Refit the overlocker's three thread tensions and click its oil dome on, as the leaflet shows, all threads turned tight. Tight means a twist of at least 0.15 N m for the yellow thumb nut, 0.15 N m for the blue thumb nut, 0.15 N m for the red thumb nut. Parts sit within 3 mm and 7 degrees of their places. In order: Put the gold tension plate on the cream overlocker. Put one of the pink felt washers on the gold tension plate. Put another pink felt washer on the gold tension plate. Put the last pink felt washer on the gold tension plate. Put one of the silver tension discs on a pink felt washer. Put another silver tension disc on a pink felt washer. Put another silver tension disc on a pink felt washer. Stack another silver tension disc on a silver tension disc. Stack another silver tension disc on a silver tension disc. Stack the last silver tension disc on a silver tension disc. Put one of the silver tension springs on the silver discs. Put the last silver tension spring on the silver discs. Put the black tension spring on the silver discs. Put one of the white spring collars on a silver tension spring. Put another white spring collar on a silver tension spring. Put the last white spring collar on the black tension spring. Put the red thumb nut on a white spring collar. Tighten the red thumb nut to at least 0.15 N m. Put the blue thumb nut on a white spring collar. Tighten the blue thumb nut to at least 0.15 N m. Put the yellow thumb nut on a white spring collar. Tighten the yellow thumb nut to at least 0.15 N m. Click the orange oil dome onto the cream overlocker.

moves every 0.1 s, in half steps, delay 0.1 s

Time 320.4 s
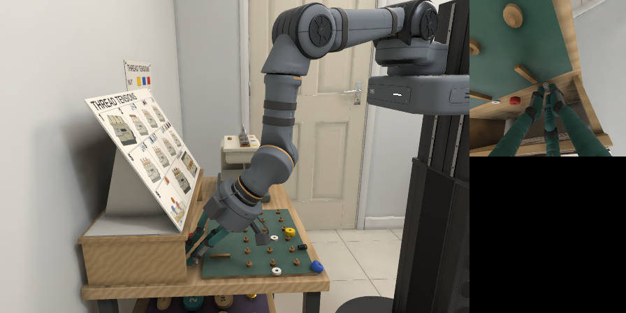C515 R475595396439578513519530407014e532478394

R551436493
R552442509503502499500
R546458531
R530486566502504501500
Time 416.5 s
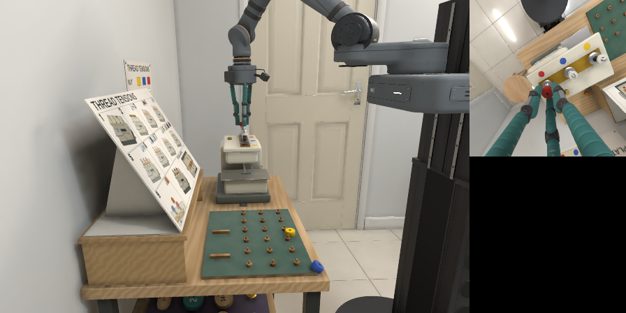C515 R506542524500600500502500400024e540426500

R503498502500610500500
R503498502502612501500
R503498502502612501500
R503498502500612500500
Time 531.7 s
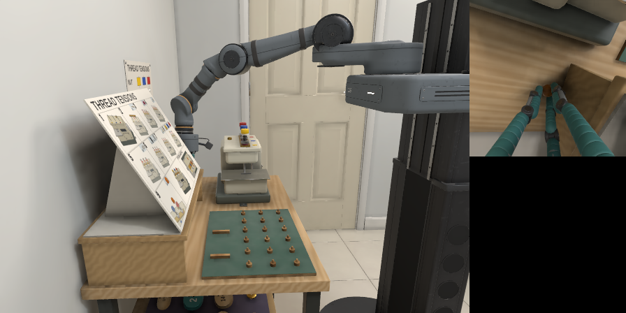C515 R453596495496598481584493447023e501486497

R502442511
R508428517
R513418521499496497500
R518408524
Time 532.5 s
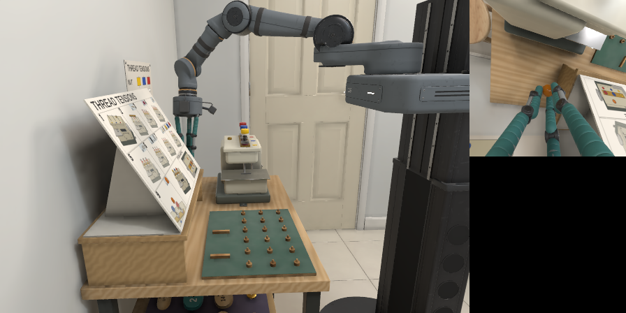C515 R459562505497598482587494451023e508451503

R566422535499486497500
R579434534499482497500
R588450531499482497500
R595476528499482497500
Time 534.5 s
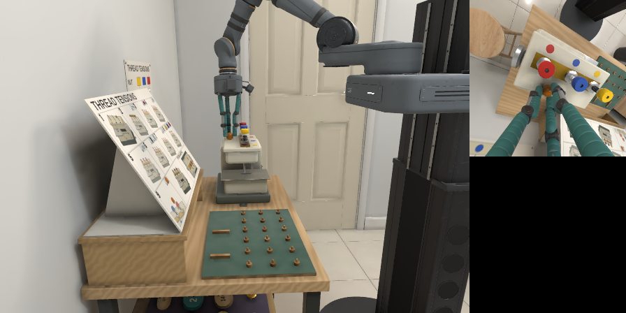C515 R494551516500599484593494464023e526431512

R500510500500512500500
R500512500
R500516500
R500518500
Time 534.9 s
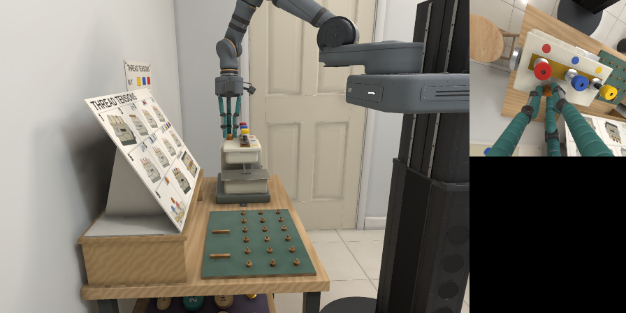C515 R494552516499599484591494458023e526431513

hold
hold
hold
R500512500
R500506500
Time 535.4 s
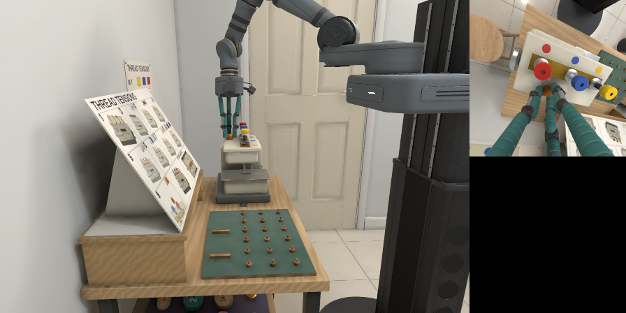C515 R494552516499599484591494458023e526431512

R500500500
R502496501
R502494501
hold
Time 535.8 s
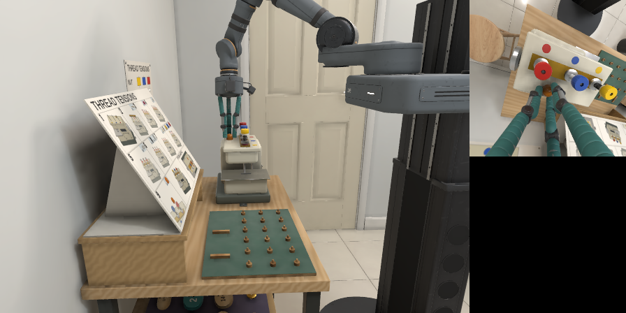C515 R494552516499599484591494459023e526431512

hold
R500496500
R500500500498500499511
hold
R502500501500500500500
hold
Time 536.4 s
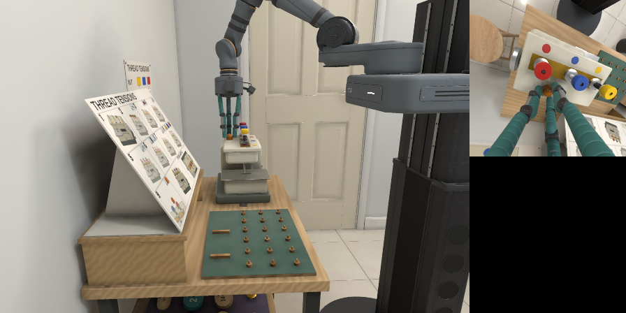C515 R494551516499599483591494459033e526431512

R501494498
R498462499
R501432496
R508424474
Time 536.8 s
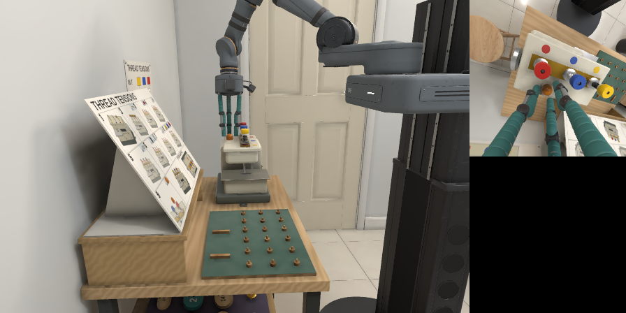C515 R493546516499599484591494459034e530426510

R515434450
R521456422
R526476404
R529484396
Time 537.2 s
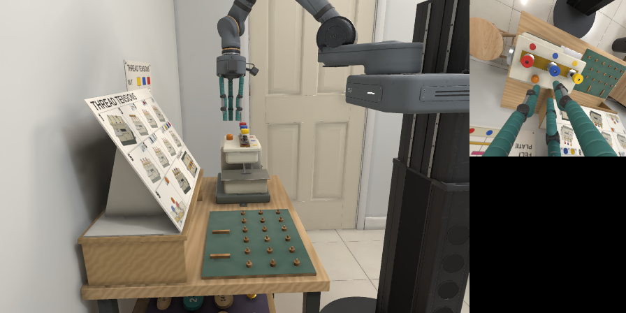C515 R497534504499599484591495458034e536416499

R531484398
R531484398e527476446
R528486401
R525488413
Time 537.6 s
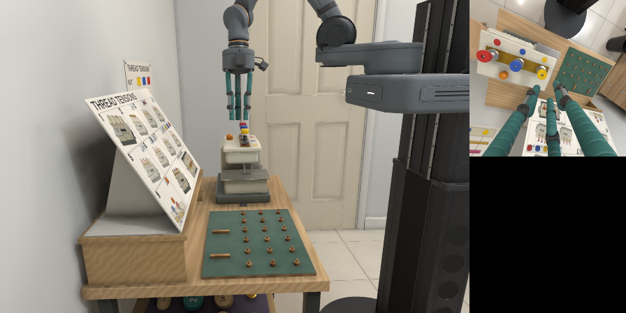C515 R503530482499599485591495459034e542410486

R518490430
R510494456
R507496478
R503498492
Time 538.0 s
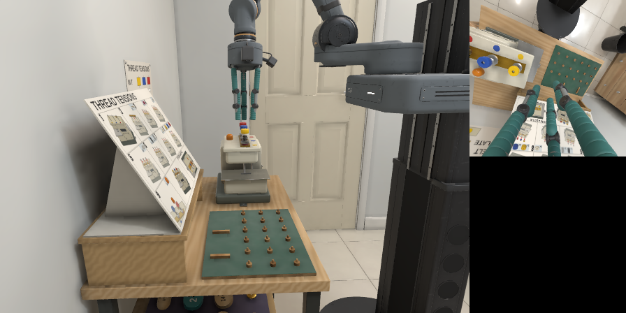C515 R507528469499599485591494459034e544408480

hold
hold
hold
hold
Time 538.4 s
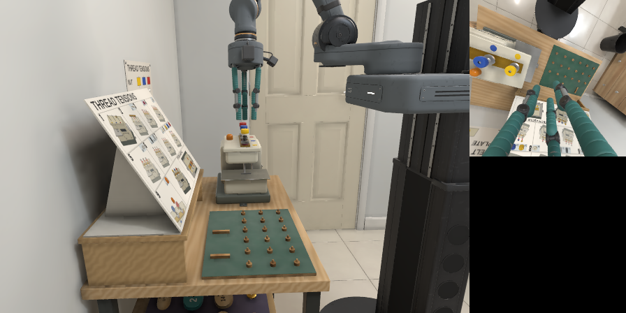C515 R507528468499599484591494459034e544408480

hold
hold
hold
hold
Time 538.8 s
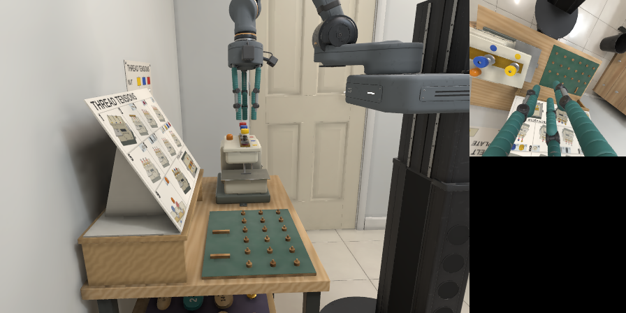C515 R507528468499599484591494459034e544408480

hold
hold
hold
hold
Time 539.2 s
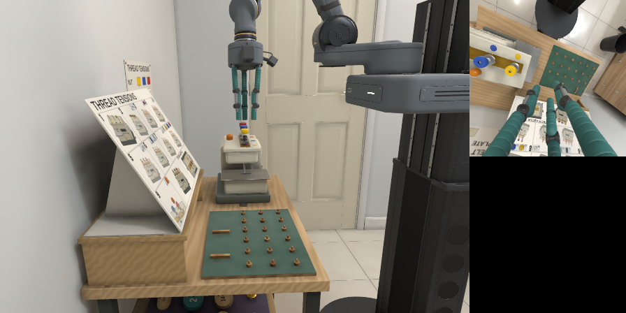C515 R507528468499599484591494459034e544408480

done
